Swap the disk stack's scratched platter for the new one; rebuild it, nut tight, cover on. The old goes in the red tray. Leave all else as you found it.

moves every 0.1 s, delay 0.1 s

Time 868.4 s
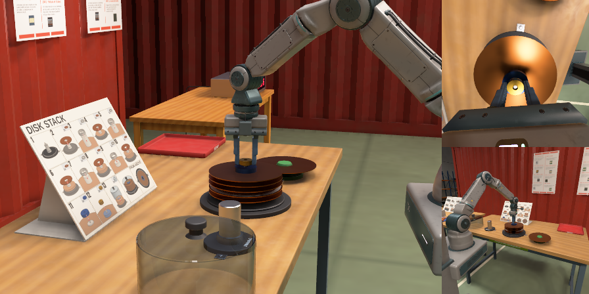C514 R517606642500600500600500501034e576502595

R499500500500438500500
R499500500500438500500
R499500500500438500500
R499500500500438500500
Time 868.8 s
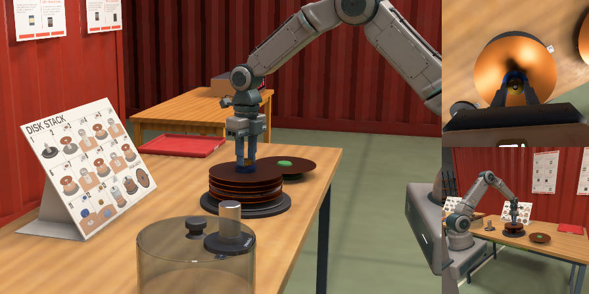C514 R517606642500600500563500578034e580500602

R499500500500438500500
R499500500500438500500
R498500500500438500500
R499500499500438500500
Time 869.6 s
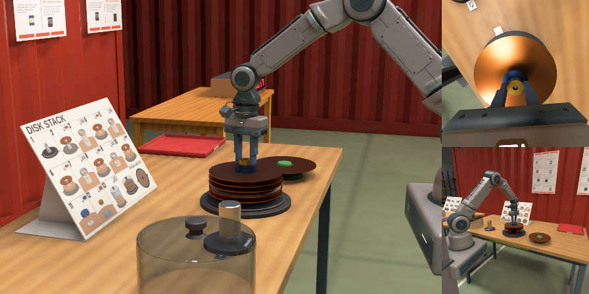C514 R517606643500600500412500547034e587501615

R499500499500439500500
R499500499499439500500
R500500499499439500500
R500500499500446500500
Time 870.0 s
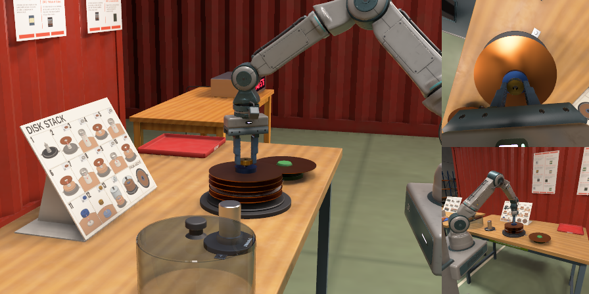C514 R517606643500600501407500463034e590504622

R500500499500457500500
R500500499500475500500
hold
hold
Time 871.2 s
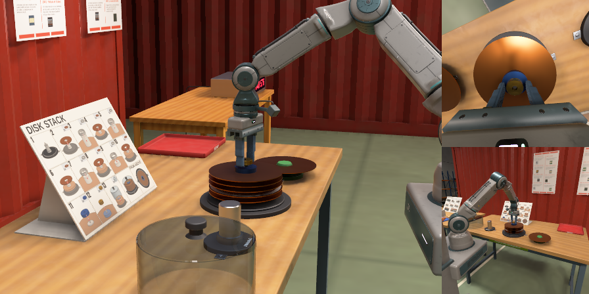C514 R517606642500600500443500418044e593506627

R500500500500547500500
R500500500500556500500
R500500500500561500500
R500500500500562500500
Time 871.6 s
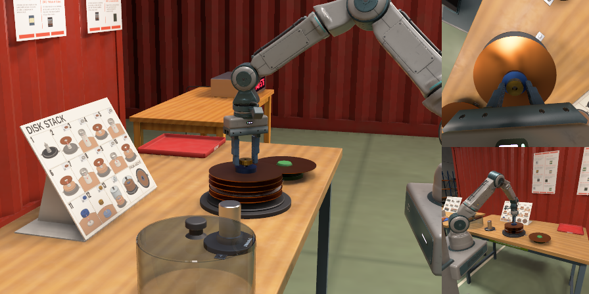C514 R517606642500600500404500472044e590504622

R500500500500562500500
R500499500500562500500
R500499499500562500500
R500500499500562500500
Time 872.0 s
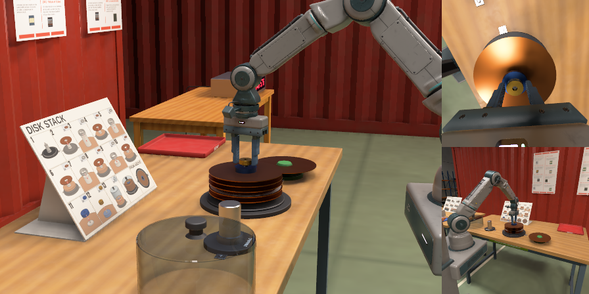C514 R517606642499600500417499556044e587501615

R500500500500561500500
R500500501500561500500
R500500500500562500500
R500500500500562500500
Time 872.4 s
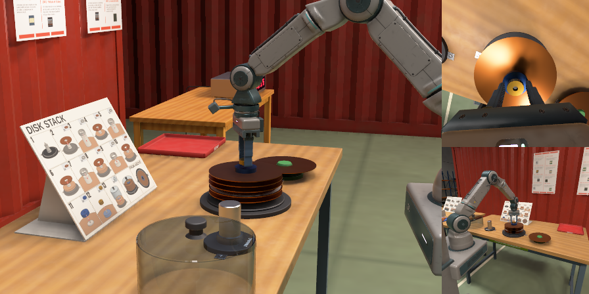C514 R517606642499600500490500600044e583500608

R500500500499562500500
R501500500499562500500
R500500500500562500500
R500500499500561499500
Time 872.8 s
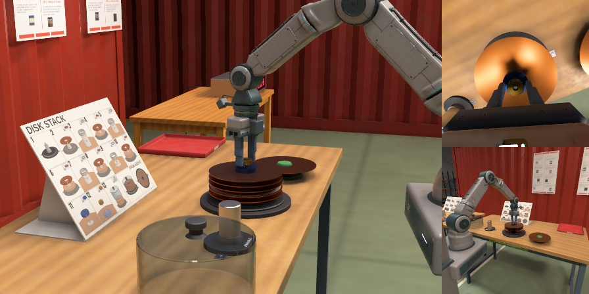C514 R517606642499600500571501571044e579500602

R500500500500561500500
R500500501500562500500
R500500500500562500500
R500500499500562500500
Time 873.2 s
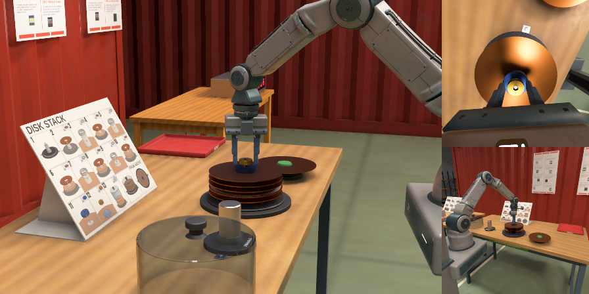C514 R517606642500600500600500491044e575502595

R500500500500562500500
R500500500500560500500
R500500500500553500500
R500500500500543500460
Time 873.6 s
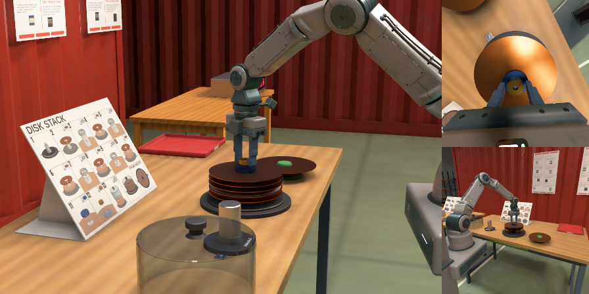C514 R516606642500600500558500419044e571504588

R501500500500525500460
R501500500500510500466
hold
R501500500500497500500
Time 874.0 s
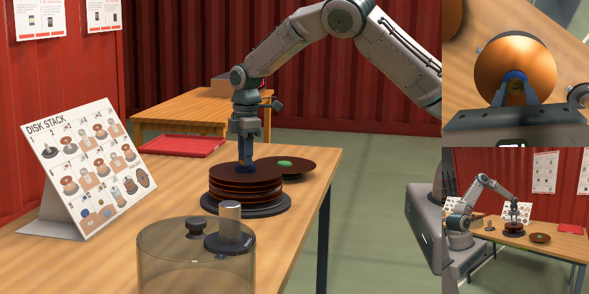C514 R516606642499600500530500405034e569505585

R501500500500483500500
R501500500500467500500
R501500500500453500500
R501500500500443500500
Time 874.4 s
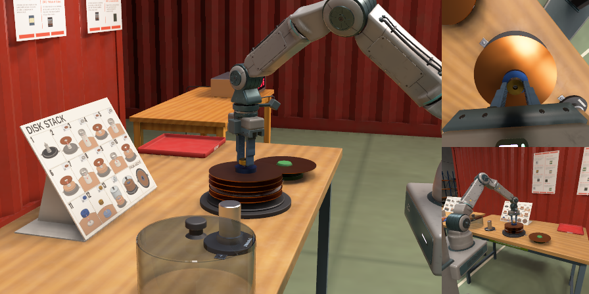C514 R516606642499600500557500418034e570504587

R500500500500439500500
R500500501500438500500
R500500501500438500500
R500500501500438500500
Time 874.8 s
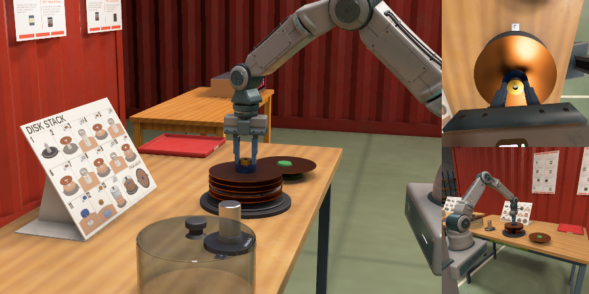C514 R517606642500600500599500490034e574502593

R499500501500438500500
R499500501500438500500
R499500501500438500500
R498500501500438501500
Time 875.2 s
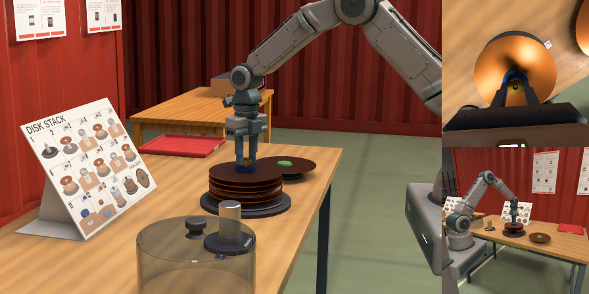C514 R517606642500600500571500570034e578501600

R498500501500438501500
R498500500500438500500
R498500500500438501500
R498500500500438501500
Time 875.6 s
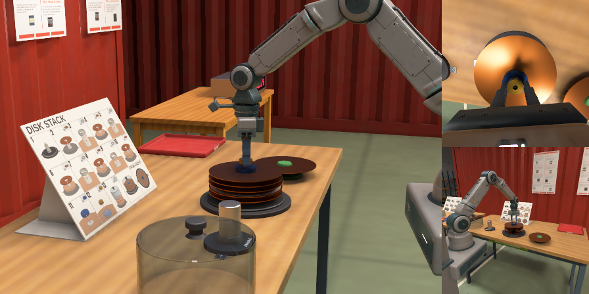C514 R517606642500600500492500600034e582500607

R498500499500438501500
R498500499500438501500
R498500499500438500500
R498500499500438500500
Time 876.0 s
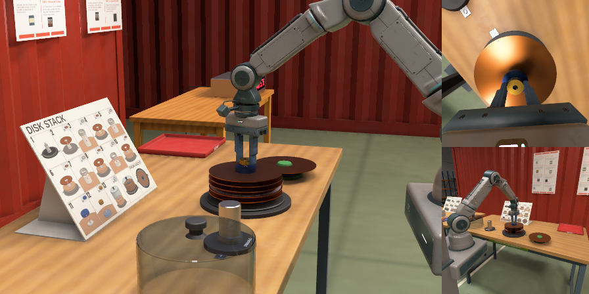C514 R517606643500600501418500557034e586501613

R499500499499438501500
R499500499499438500500
R499500498499438500500
R500500498500440500500
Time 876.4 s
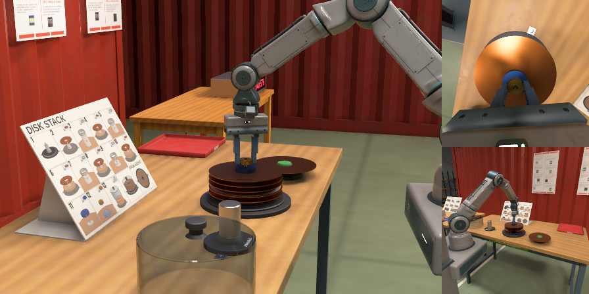C514 R517606643500600500404500473034e589503620

R500500498500447501500
R500500499499457500500
R500500499499474500500
hold
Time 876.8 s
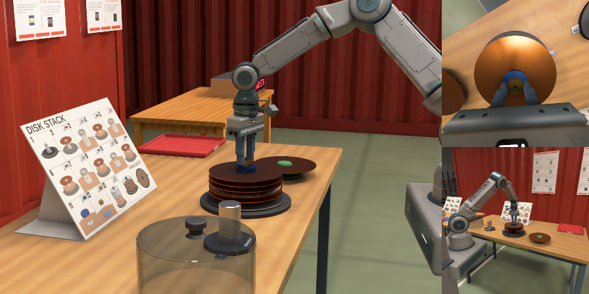C514 R517606643500600500443500418034e592505626

hold
hold
R501491499
R501483497500504500500
R504483491500513500500
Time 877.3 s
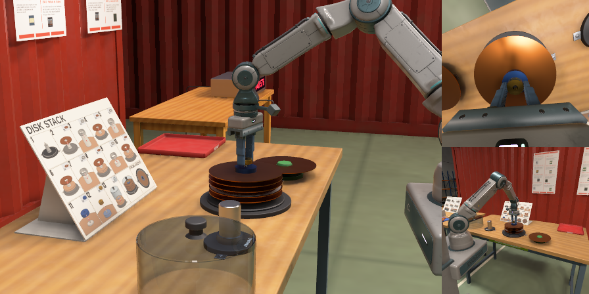C514 R517605643500600500446500416034e593505627

R507491485500524500500
R509498481500532499500
R510501478500537500500
R511503476500539500500
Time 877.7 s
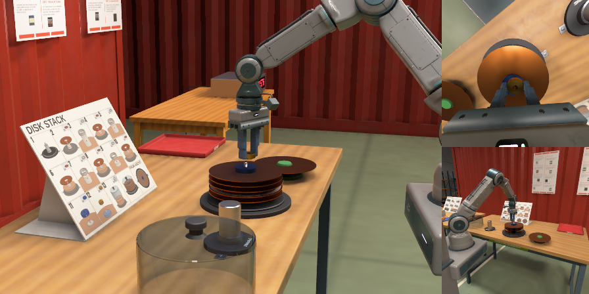C514 R519601637500600500424500435034e595500621

R512503476500540500500
R512503477500540499500
R511503477500540500500
R511503476500540500500
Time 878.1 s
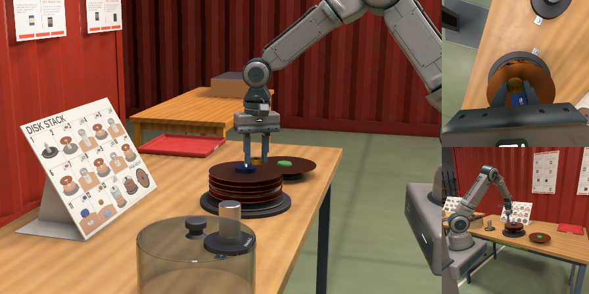C514 R524602627500600500401500485034e595494612

R511503476500540500500
R511503476499540500500
R511503477499540500500
R512503477500539499500
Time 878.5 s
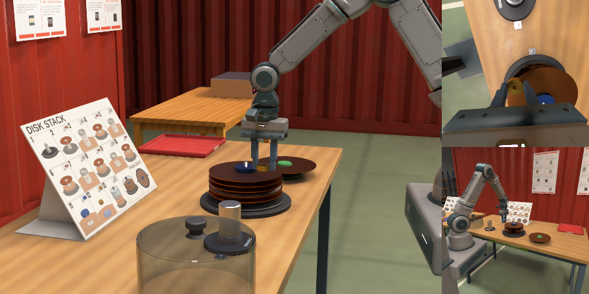C514 R528604618499600500409499541034e595490603

R511503476500539499500
R511504476500540500500
R511504476500540500500
R511507477500539500500
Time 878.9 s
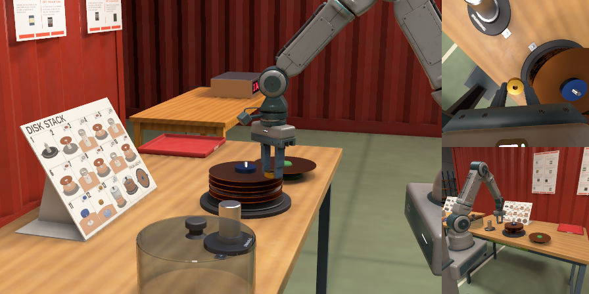C514 R532605608500600500445500584034e596487594

R510511478500537500500
R509516482500531500500
R507520486499523500500
R504531491499515500500
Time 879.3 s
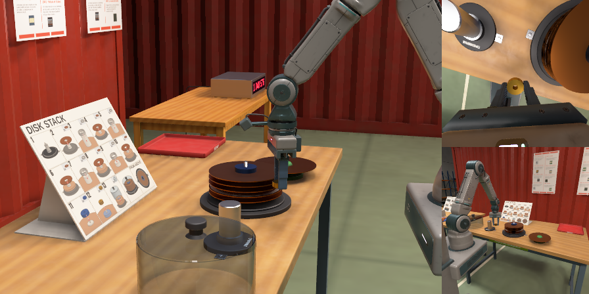C514 R536610599500600500493500600034e595486587

R502541495500509500500
R501544498500504500500
R501538499
R501528500
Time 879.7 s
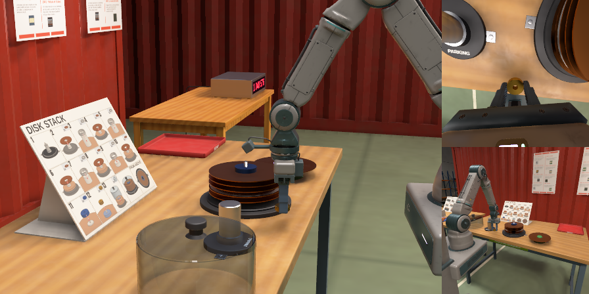C514 R537625596500600500509500600034e585492588

R500519500500500500500
R500510500
R500503500501500500514
hold
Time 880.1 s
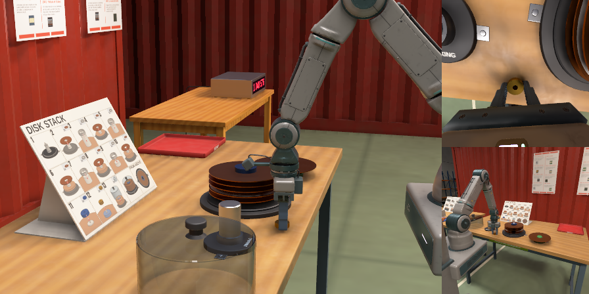C514 R537634596500600500509500600034e578497589

R500501500500500500500
hold
hold
R500500500
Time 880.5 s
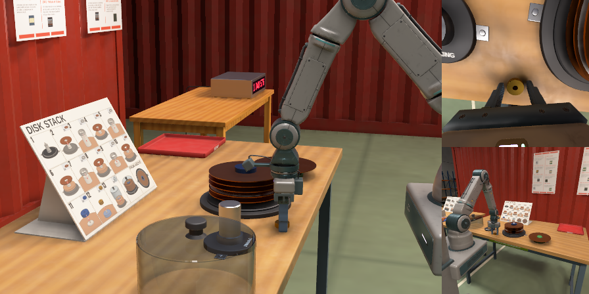C514 R537634596500600500509500600048e578498589

hold
hold
R500487500
R500472500
R500457500
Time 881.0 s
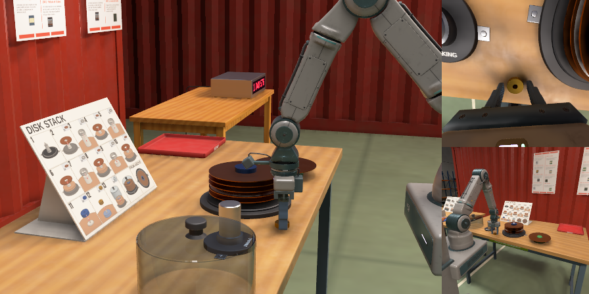C514 R537631596500600500509500600048e579497588

R500449502
R496447508500501500500
R492450517500503500500
R487459529500504499500
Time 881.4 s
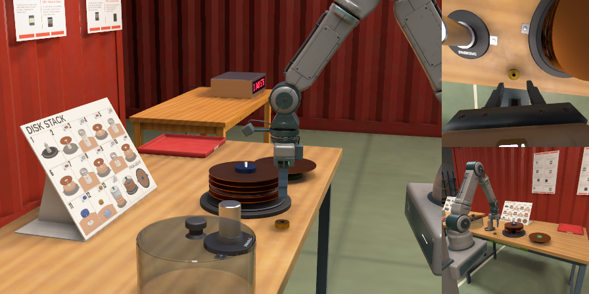C514 R537610598499600500510500599048e593487586

R482467539500505499526
R478477546500506500500
R477484548500506500500
R477494550500506500500
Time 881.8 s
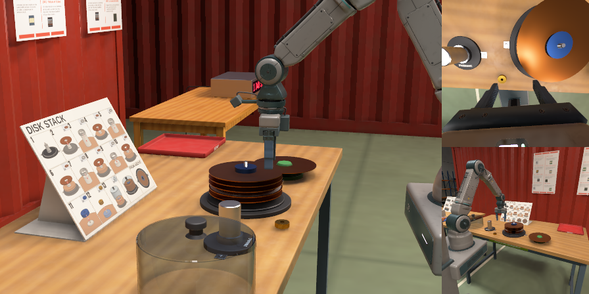C514 R529598614499600500518500598074e596486589

R476502551500507500500
R477509549500507500500e477522528
R479513544500506500500
R485518532500504500500
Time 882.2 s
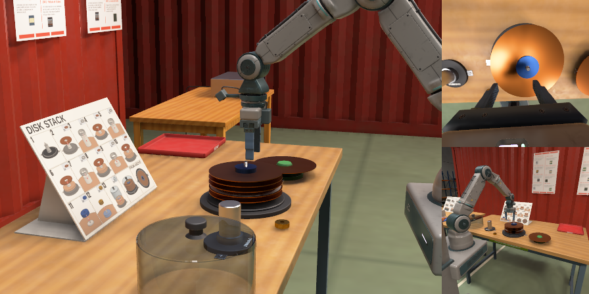C514 R520599635500600500527500596074e588493599

R490521520
R495525508501501501500
R498525502
R501517499
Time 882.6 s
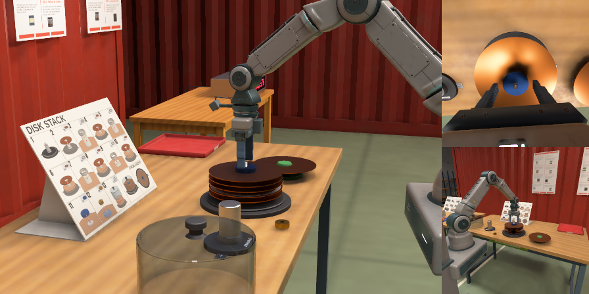C514 R517608642500600500530500596074e581501606

hold
R500500500
hold
R500500500500500500460
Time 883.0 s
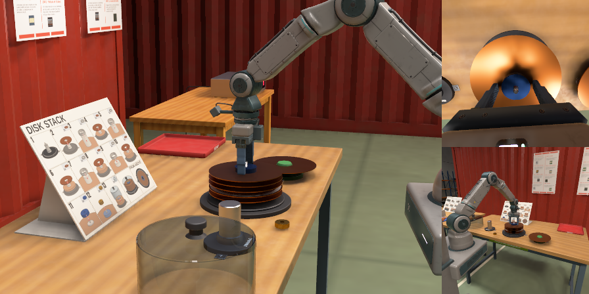C514 R517611642500600500530500596074e580502607

R500500500500500500460
R500500500500500500460
R500500500500500500490
R500500500500500500490
R500500500500500500490
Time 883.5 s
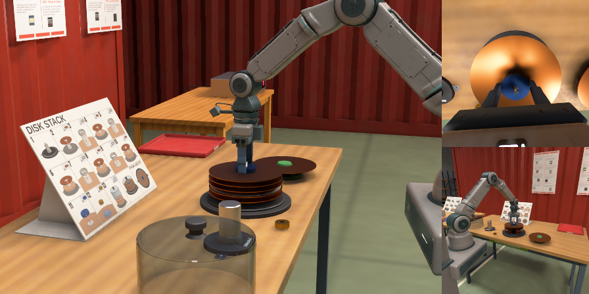C514 R517611642500600500529500596059e580502607

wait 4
R500491500
R500482500
R501475500500501500500
R505475502500504500500
R513479508500512500500
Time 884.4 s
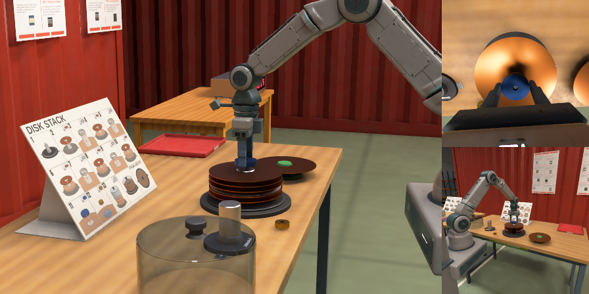C514 R517605642500600500530500595059e582500605

R525484515500521500500
R537488523499530500500
R544489527499537500500
R547496529500540500500
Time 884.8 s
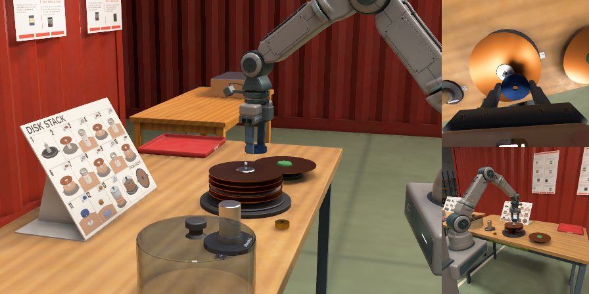C514 R526598647499600500554500584059e589494604

R548504529500541499500
R548514528500540499500
R546522528500539500500
R540531524500534500500
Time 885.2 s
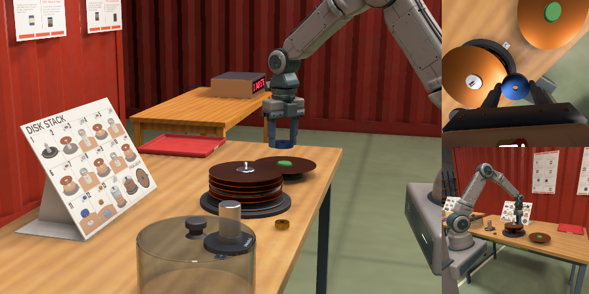C514 R546599659500600500591500541059e595491605

R532539520500528500500
R520546513500518499500
R511549506500509500500
R503547502
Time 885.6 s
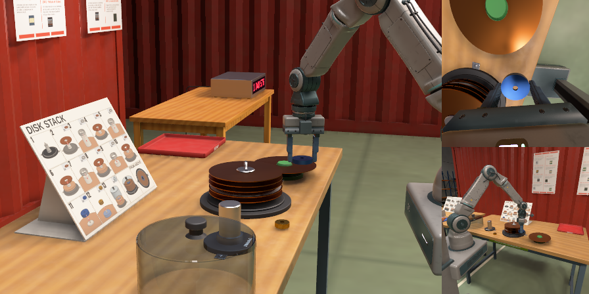C514 R559614667500600500600500501059e592496612

R501542500
R500531500501500500500
R500521499
R500510499
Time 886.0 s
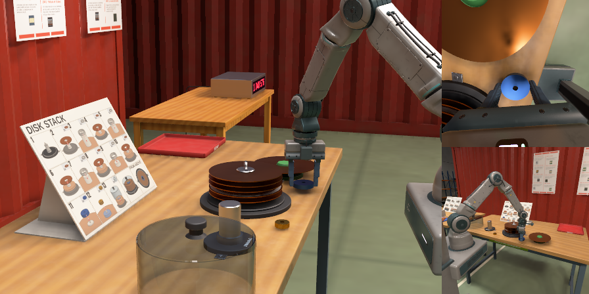C514 R560632668500600500600500499059e586504619

R500503500500500500513
hold
hold
hold
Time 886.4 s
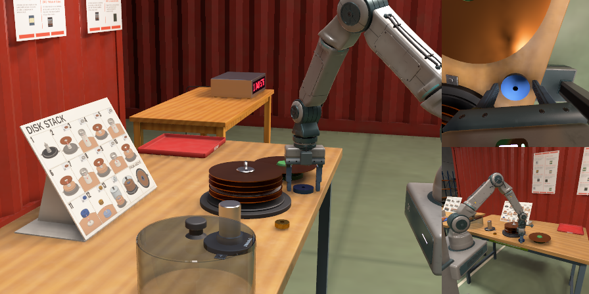C514 R560634668500600500600500499072e585506620

hold
hold
R500491500
R500480500
R500468500
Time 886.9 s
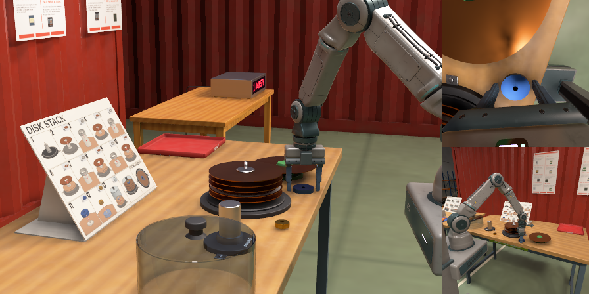C514 R560633668500600500600500499072e586505620

R500461500
R500457500
R500457500
R500464500
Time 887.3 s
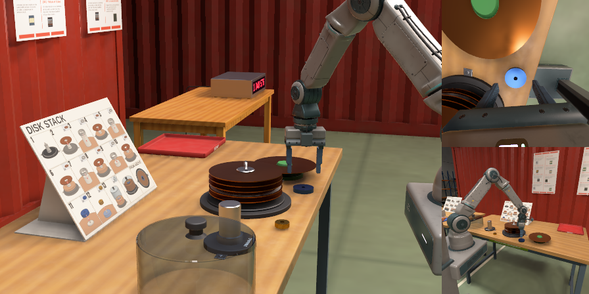C514 R560618668500600500600500499072e591497613

R500474500
R500486500
hold
hold
